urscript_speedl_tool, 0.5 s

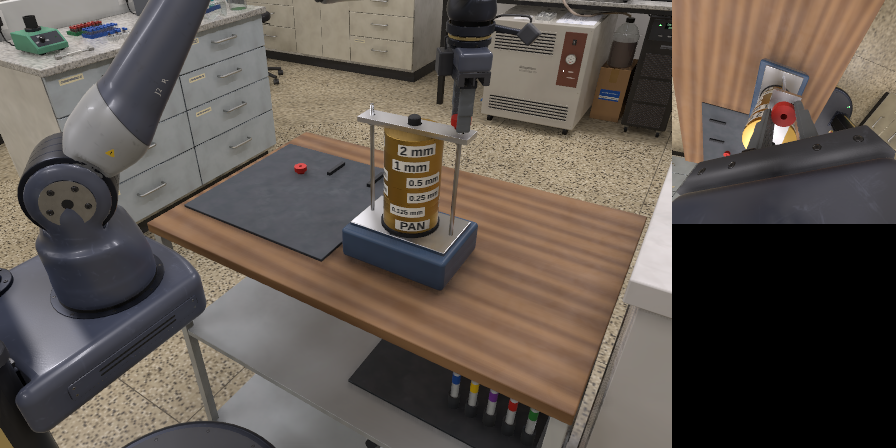R 188 325 787, -1 100 0, 0 0 -100, 31. Base. Camera 628, -2 55 84, 100 4 0

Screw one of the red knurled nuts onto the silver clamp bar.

speedl(in_tool([0.000, -0.001, 0.004, 0.00, 0.00, 0.00]), a=5)
rq_move(196)
set_base([0.000, 0.000, 0.000])
